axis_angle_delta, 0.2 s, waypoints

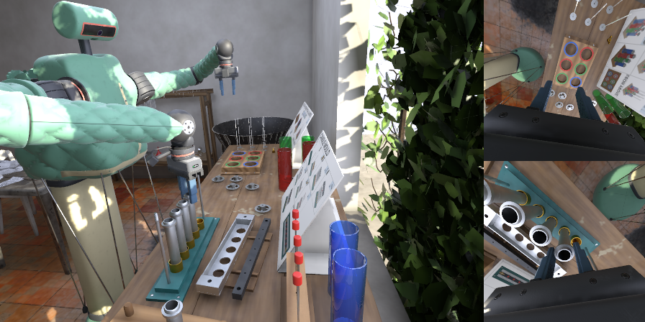R 566 -289 155, 0 0 -100, -86 50 0, 34. L 464 433 373, 0 0 -100, 99 17 0, 46. Camera 946 -962 510, -28 90 -32, 96 27 -7

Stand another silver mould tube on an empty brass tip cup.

right position: 0.0 0.0 -0.1; rotation: 1.00 0.08 0.00 0.5; gripper: 4.8
left position: 0.0 0.0 0.0
